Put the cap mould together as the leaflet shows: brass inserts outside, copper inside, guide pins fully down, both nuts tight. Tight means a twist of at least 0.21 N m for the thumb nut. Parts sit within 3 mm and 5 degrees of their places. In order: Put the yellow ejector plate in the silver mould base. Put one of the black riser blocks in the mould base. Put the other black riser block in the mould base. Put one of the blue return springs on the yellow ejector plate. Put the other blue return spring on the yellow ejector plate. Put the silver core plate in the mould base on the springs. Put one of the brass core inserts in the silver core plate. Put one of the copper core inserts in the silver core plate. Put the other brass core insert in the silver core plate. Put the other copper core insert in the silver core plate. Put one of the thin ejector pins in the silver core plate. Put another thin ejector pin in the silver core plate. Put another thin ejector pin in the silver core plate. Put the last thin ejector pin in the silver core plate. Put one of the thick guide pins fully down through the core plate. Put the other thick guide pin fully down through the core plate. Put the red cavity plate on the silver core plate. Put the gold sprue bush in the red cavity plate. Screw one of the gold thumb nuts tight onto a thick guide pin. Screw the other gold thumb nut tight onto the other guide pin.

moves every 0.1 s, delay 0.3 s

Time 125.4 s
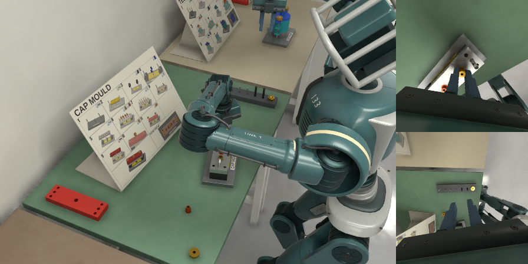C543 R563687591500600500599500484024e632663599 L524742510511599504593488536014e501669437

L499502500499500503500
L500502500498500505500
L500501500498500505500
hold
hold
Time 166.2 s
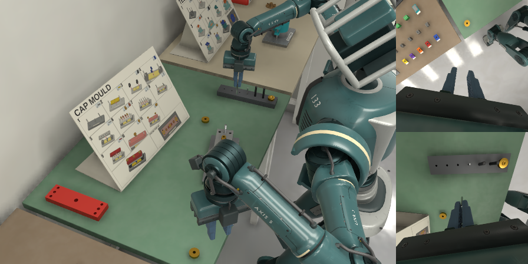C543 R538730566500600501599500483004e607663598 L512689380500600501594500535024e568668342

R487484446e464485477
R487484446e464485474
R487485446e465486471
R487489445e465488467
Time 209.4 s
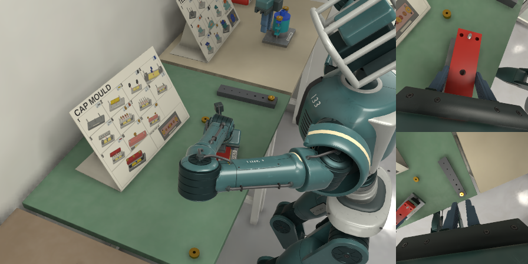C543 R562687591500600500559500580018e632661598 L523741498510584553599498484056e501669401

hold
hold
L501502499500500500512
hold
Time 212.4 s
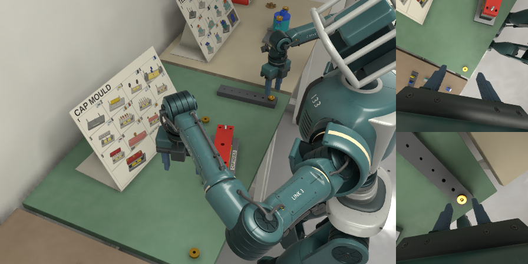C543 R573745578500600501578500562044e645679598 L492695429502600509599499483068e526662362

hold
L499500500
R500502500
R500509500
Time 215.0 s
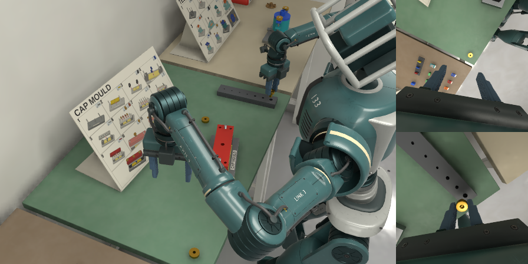C543 R571743574500600501578500562025e642678599 L486689418501600501599499484068e527661362

R471488455
R471488455
R470487454499500500500e442481484
R471487455e445482479
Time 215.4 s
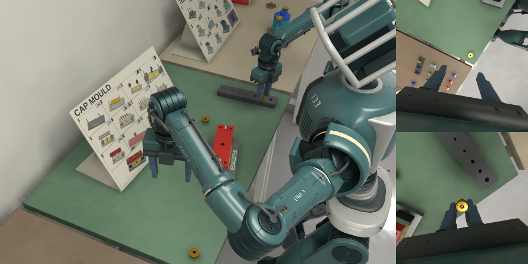C543 R560737557500600501578499562025e620670600 L486689418501600501599499484068e527661362

R471487456e448485475
R470488455e450488472
R470490454e453490469
R470492454e456493466 Le502497500
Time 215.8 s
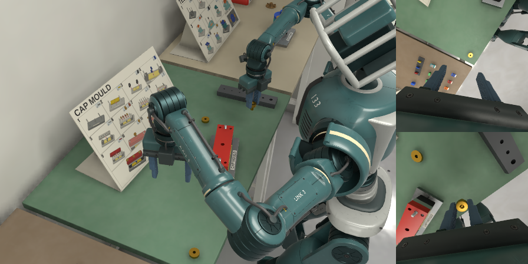C543 R548731539501600501578499562025e596662594 L486689418501600501599499484068e527661362

R470495454e458497463
R471497455e462498462
R473500458e468500464
R476503464e474503467
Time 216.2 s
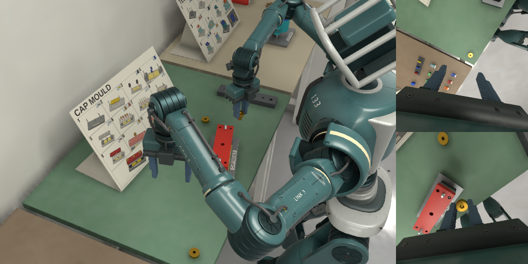C543 R535727519501600501578499562025e576658581 L486689418501600501599499484068e527661362

R484511476e482507477
R491516487
R497513495
hold
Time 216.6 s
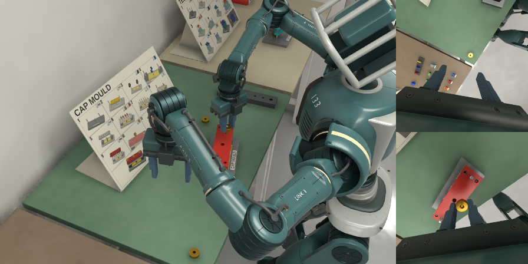C543 R524727502501600500578499563025e561658566 L486689418501600501599499484068e527660362

hold
hold
hold
R499504500
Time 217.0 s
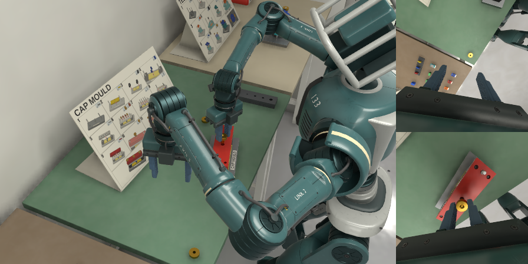C543 R522732498500600500578500562025e558661563 L486689418501600501599499484068e527660362

R499508500499500499500
R500509500
R500507501
hold
hold
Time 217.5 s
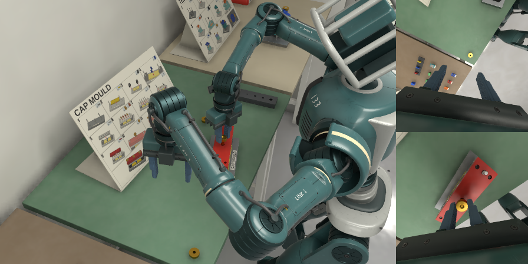C543 R521734498501600499578500563025e558662563 L486689418501600501599499484068e527660362

R500500500
hold
R500501500
R500504500
R500507500
R500508500
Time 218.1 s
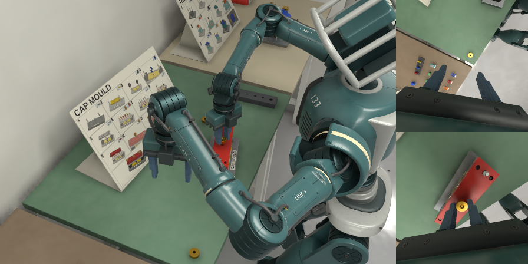C543 R521735498501600499578500562025e558663563 L486689418501600501599499484068e527660362

R500507500
R500504500
hold
hold
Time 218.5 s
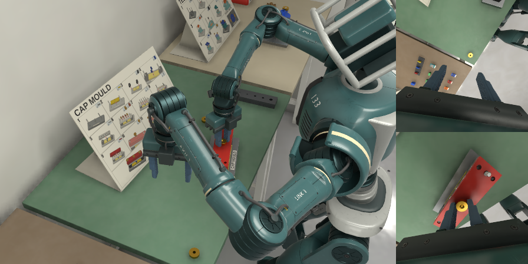C543 R521738498501600499578500562025e557664563 L486689418501600501599499484068e527660362

R500500500500500500512
hold
hold
hold
hold
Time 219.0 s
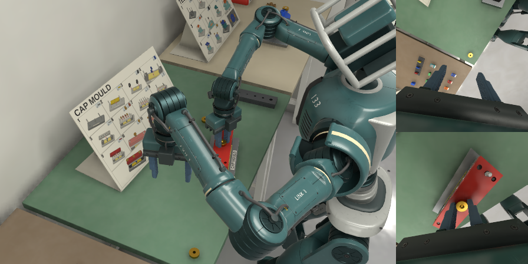C543 R521739498501600499578500562025e557665563 L486689418501600501599499484068e527660362

hold
R499491504
R498483509500500500511
R495483519
R493490529
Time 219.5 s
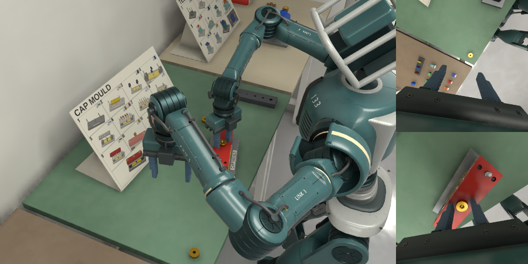C543 R522739498501600499578500562037e557665563 L486689418501600501599499484068e527660362

R490496539
R489501546
R488509548
R488515546e515508519
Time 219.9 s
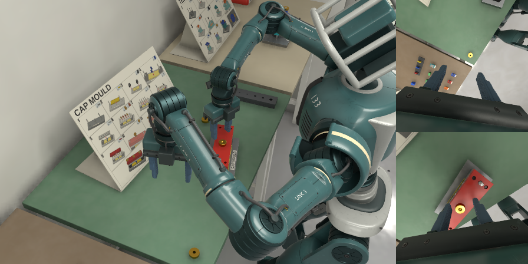C543 R520733506501600499578500563048e561663568 L486689418501600501599499484068e527660361

R489521545501500501500e513509516
R489524544
R489526543
R490525541
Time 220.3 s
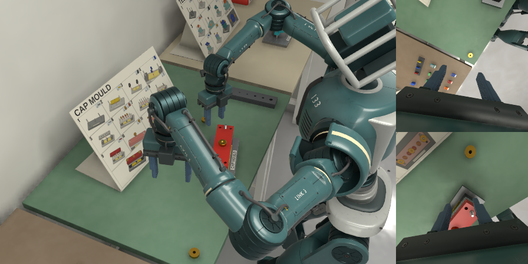C543 R515736525501600499578500562048e568665577 L486689418501600501599499484068e527660361

R491521535
R493517528
R496510516
hold
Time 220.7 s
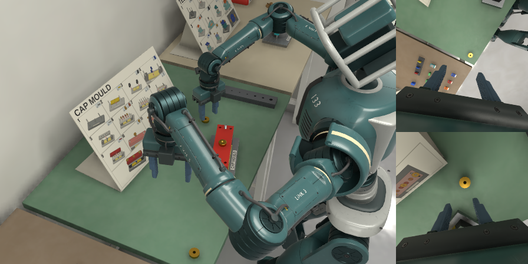C543 R511746543500600499578500562048e572671582 L486689418501600501599499484068e527660361

hold
hold
hold
R500509500501500501500
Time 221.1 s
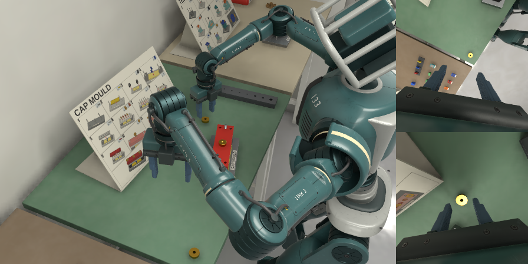C543 R509750550500600500578500562048e574674583 L486689418501600501599499484068e527660361

R500518500
R500522500
R499518500
R500511500
hold
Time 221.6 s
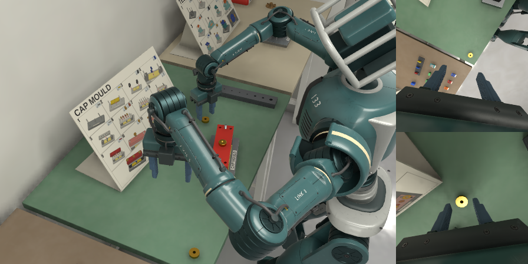C543 R509754550500600501578500562048e573676583 L486689418501600501599499484068e527660361

hold
R500500500500500500460
R500500500500500500460
R500500500500500500460
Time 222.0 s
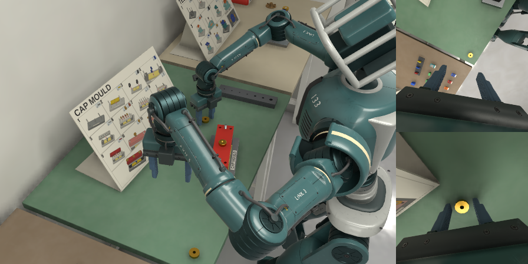C543 R509759550499600501578500562048e572678583 L486689418501600501599499484068e527660361

R500500499500500500464
hold
R500500500
hold
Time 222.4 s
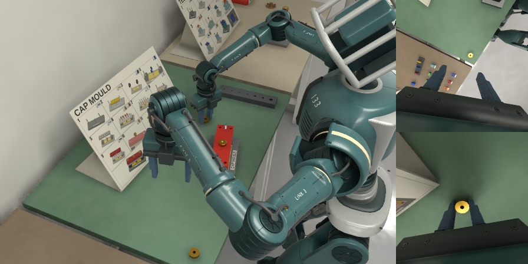C543 R509759550499600501578500562029e572678583 L486689418501600501599499484068e527660361

hold
R500493496500498500500
R501485490500493500500
R502476479500485501500
R504470469500478500500
R505465462500474500500e492478490
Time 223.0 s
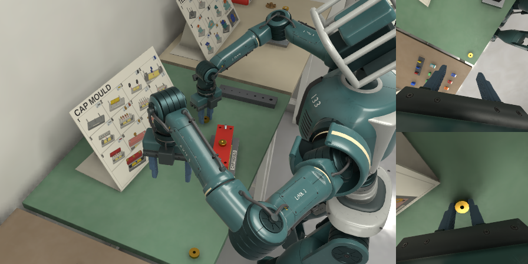C543 R509757549499600500577500564029e572678583 L486689418501600501599499484068e527660361

R506463459500472500500
R506466456500471500500
R507471453500471499500
R507480453500467500500
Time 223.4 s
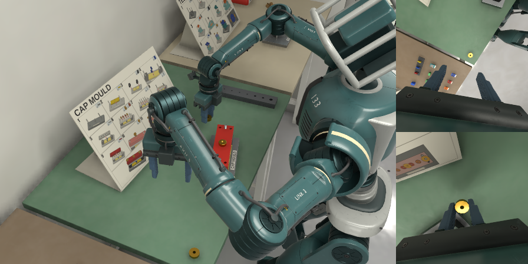C543 R510744536498600500553500585029e570672580 L486689418501600501599499484068e527660362

R507487452500463500500
R506492450500461500500
R507494445500460500500
R508495444500460500500
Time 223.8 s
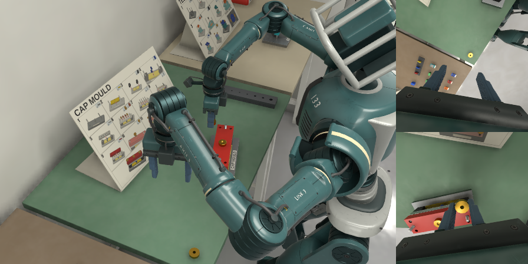C543 R513734517498600500509500600029e565665573 L486689418501600501599499484068e527660362

R508494444500460500500e480498462
R507495450500464500500
R506496458500469500500
R504501473499480500500
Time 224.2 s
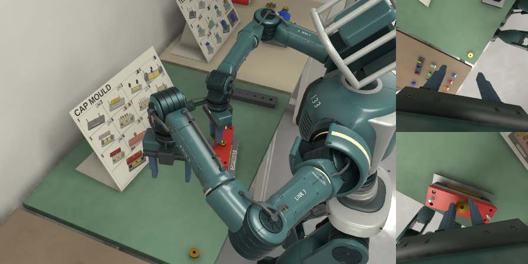C543 R516731494499600500454500589029e556666561 L486689418501600501599499484068e527660362

R502505485499490500500
R500505495
R500502498500499500500
hold
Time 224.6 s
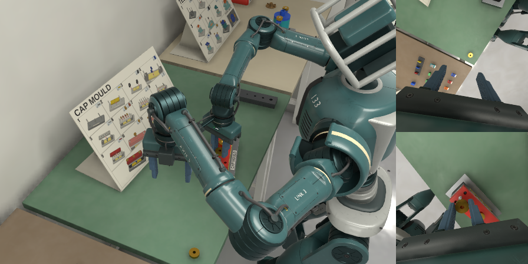C543 R518731479499600499424500565029e550666548 L486689418501600501599499484068e527660361

hold
R500504501
R500508501
R500509500
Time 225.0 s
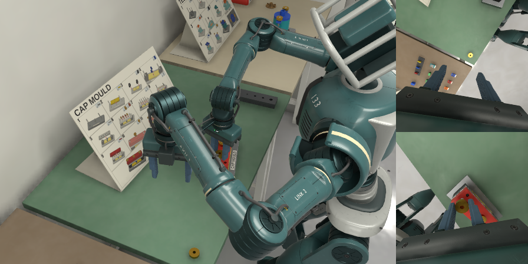C543 R518732478499600499423500564029e550667547 L486689418501600501599499484068e527660361

R500507500
R500504500
hold
hold
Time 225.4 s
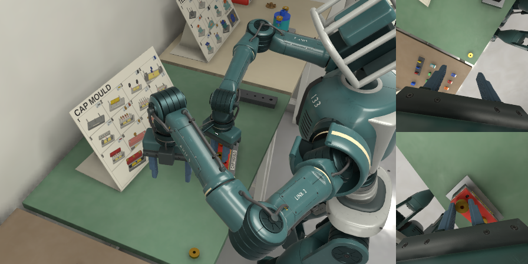C543 R518734478499600499423500564029e550668547 L486689418501600501599499484068e527660361

R500503500
R500506500
R500505500
hold
hold
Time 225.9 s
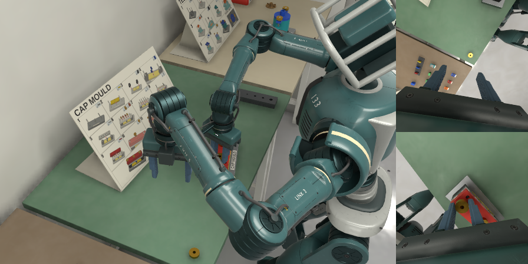C543 R518736478499600499423500564029e549669547 L486689418501600501599499484068e527660361

R500501501500523500500
R500501501500546500500
R500501501500557499500e500492496
R500501500500556499500
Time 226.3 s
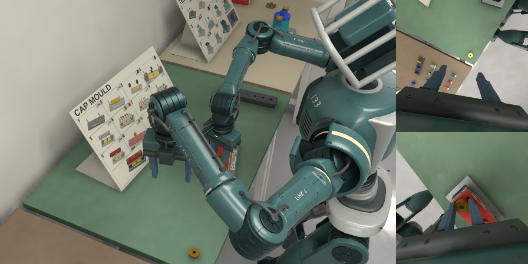C543 R518737478499600499423500564029e549669547 L486689418501600501599499484068e527660361

R500501500500557500500
R500501500500557500500
R500501500500557500500
R500501500500558500500
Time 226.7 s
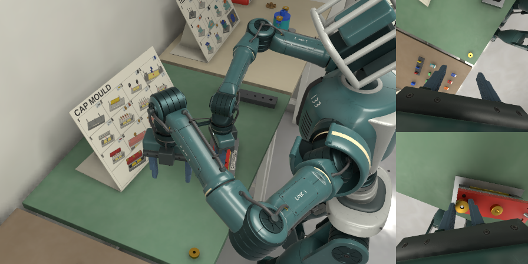C543 R518737478499600500484500599029e550667546 L486689418501600501599499484068e527660362

R500501500499558500500
R500501500499557500500e501491497
R500501500499557499500
R500501500500558499500
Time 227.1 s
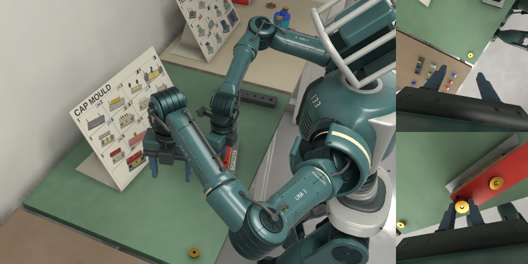C543 R518737478499600500561500579029e550664545 L486689418501600501599499484068e527660362

R500500500500557500500
R500500500500557500500
R500500500500558500500e502488494
R500500500500557500500
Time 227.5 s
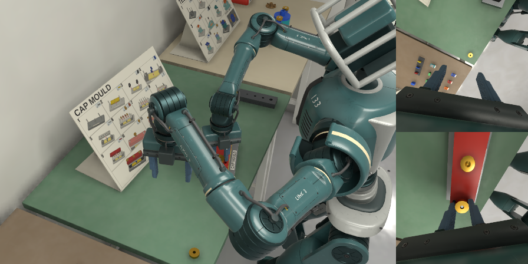C543 R519737478500600500600500509028e550661544 L486689418501600501599499484068e527660362

R499500500500557500500
R499500500500557500500
R499500500500558500500
R499500500500558499500e503486492
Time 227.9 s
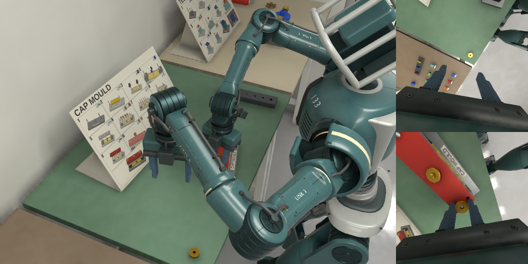C543 R519737478500600500575500433027e551657542 L486689418501600501599499484068e527660362

R499500500499557499500
R499500500500557500500
R499500500500558500500
R499500500500557500500
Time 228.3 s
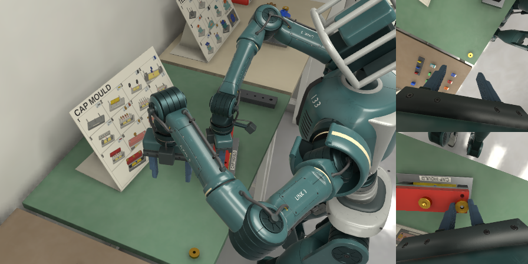C543 R519737478500600500502500400027e552652539 L486689418501600501599500484068e527660362

R499500500500557500500
R499500501500557500500
R499500501500558500500
R499500501500554500500
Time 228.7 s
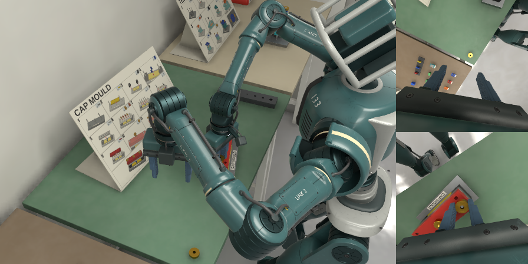C543 R519737478500600499428499430027e553646535 L486689418501600501599499484068e527660361

R499500501500534500500
R499500501500514500500
hold
hold
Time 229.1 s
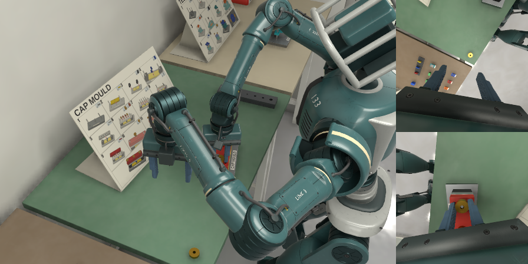C543 R519737478499600499400499503027e556640529 L486689418501600501599499484068e527660361

R499500501500499500512
hold
hold
hold
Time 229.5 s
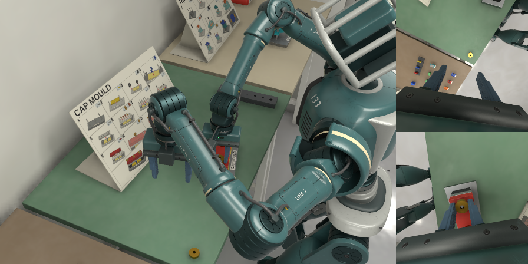C543 R519737478499600500401499515027e556639528 L486689418501600501599499484068e527660361

R501500499500496499500
R501500499500477500500
R500500500500456500500
R500500500500444500500
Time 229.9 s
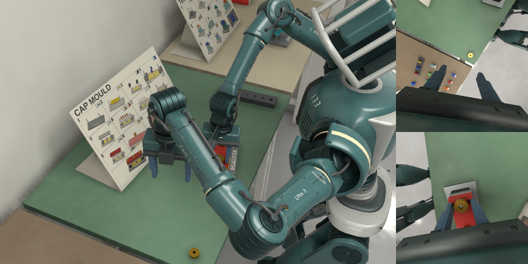C543 R518737478499600500401499515039e556639528 L486689418501600501599499484068e527660361

R500500500500442500500
R500500500500441501500
R500501500500442501500
R501501500500442500500
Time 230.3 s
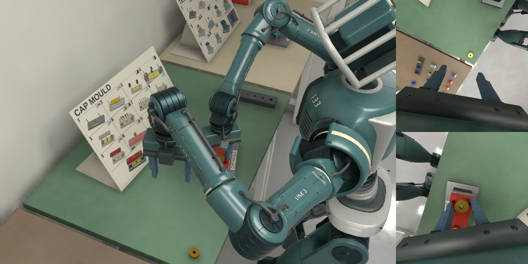C543 R518737478500600499407500464039e554644533 L486689418501600501599499484068e527660361

R500500500500443500500e497512507
R500500500500442501500
R500500500500442501500
R500500500500442500500
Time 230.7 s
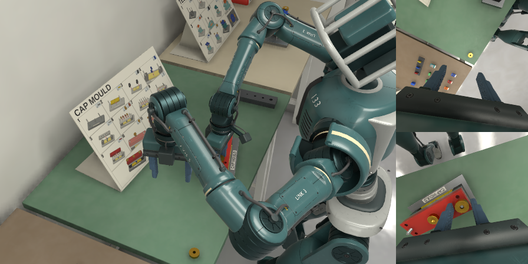C543 R519737478500600499465500406039e552650538 L486689418501600501599499484068e527660361

R500500500500442500500
R500500500500441500500
R500500500500441501500
R500501500500442501500e498508503
